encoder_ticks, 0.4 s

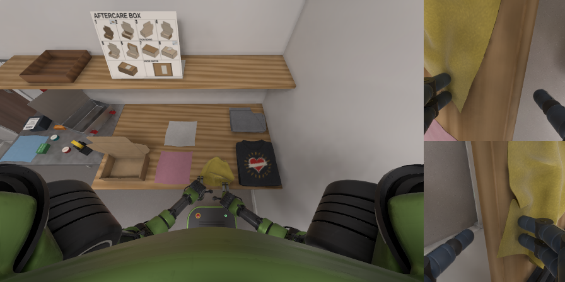R joints -50 -22 83 -4 -58 52, 299 -88 -11, 70 0 -72, 72 0 70, 51, tips 0 -33 145, 12 35 147, -12 35 147. L joints -39 -16 80 4 -69 38, 323 79 -19, 56 0 -83, -83 0 -56, 96, tips 0 56 146, 12 -58 146, -12 -58 146. Torso joints 818. Base. Head 0 60. Camera 97 0 1007, 50 0 -87, 0 -100 0
1482,1799,2989,2002,1386,2640,51,0,-33,145,12,35,147,-12,35,147,1604,1868,2958,2091,1265,2475,96,0,56,146,12,-58,146,-12,-58,146,818,0,0,2048,2049,2731

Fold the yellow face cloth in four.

1462,1793,2987,1985,1402,2670,40,0,-29,145,12,30,146,-12,30,146,1589,1849,2972,2081,1283,2493,82,0,48,146,12,-49,147,-12,-49,147,818,0,0,2048,2047,2731
